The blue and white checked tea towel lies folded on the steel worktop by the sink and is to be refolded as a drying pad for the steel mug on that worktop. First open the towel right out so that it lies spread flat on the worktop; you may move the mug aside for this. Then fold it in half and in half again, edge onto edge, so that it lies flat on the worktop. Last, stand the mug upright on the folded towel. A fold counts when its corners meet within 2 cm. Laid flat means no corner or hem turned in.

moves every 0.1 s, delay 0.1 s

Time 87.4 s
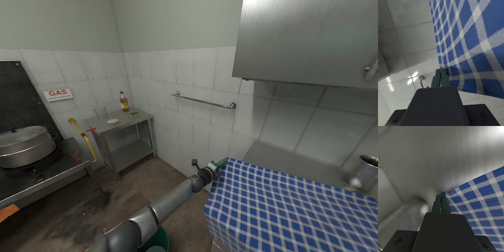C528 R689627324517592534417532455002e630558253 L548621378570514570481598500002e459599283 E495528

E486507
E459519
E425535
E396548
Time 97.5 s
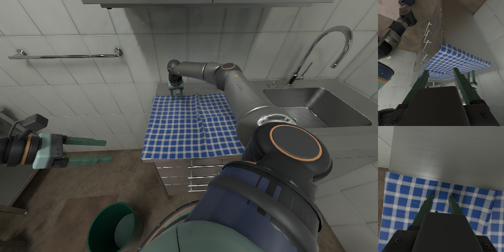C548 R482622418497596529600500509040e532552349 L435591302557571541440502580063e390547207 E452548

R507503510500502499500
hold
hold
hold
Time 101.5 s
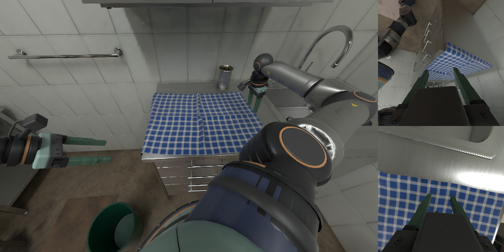C548 R585610380520598504517500401049e601554313 L434591302557571541440502580063e389547207 E452548

R502500499
hold
hold
R503510503499502500500
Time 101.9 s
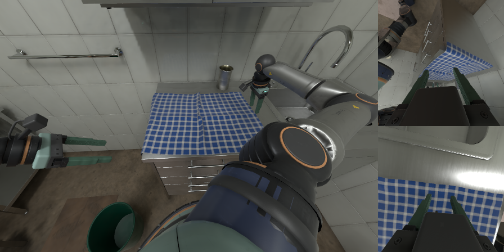C548 R586611379521598504515501401049e602555312 L435591302557571541440502580063e390547207 E452548

R505519506499504500500
R505522507500504500500
R505519506500503500500
R503511503500502500500
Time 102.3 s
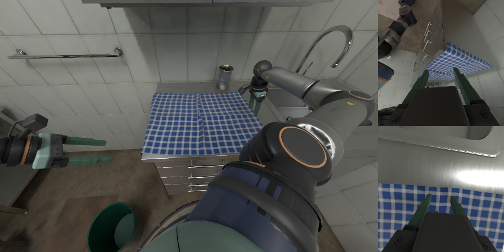C548 R588618382521598502510500400049e601554314 L435591302557571541440502580063e390547207 E452548

hold
R500500500
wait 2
R500501500
R500503500
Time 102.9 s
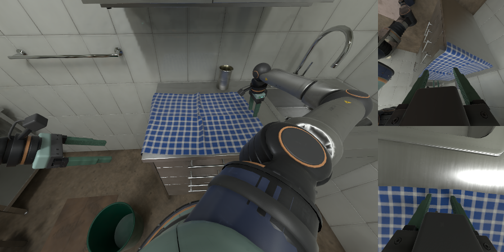C548 R589620382521598502508500400049e600554314 L434591302557571541440502580063e390547207 E452548

R500504500
R500504500
R500503500
R500503500
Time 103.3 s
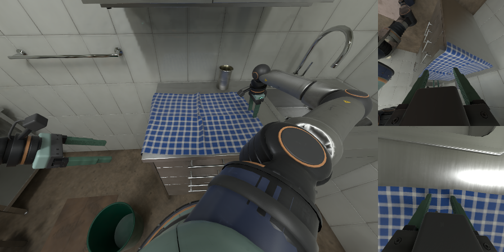C548 R589621382521598502508500400049e600554315 L435591302557571541440502580063e390547207 E452548

R499503500
R500503500
R500504500
R500500500
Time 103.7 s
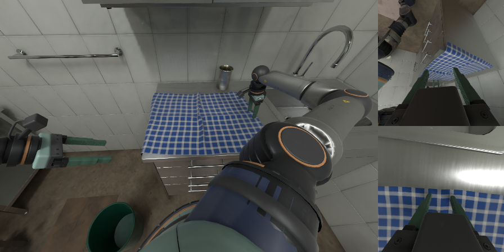C548 R589622382521598502508500400049e600554315 L435591302557571541440502580063e390547207 E452548

hold
hold
hold
hold
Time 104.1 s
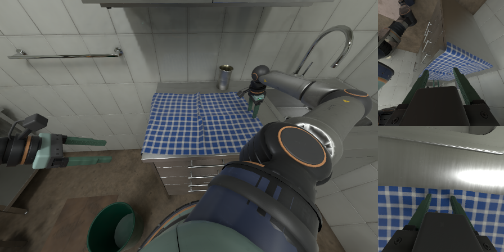C548 R589622382521598502509500400049e600554315 L435591302557571541440502580063e390547207 E452548

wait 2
R500501500
R503501500
R508501501
R515501502
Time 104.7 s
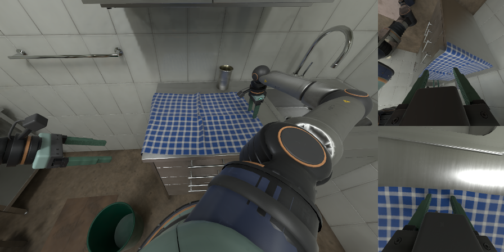C548 R590622382521598502509500400049e600554315 L435591302557571541440502580063e390547207 E452548

R521500503
R524500503
R525499503
R525498503500500500500
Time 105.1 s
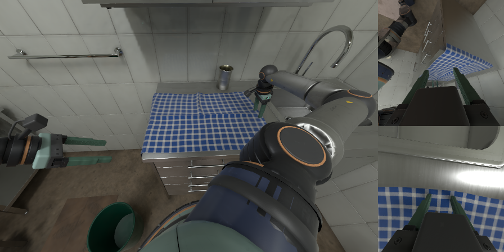C548 R599622383521598502508500400049e601554314 L435591302557571541440502580063e390547207 E452548

R525498504
R522498503
R517499503
R512500502
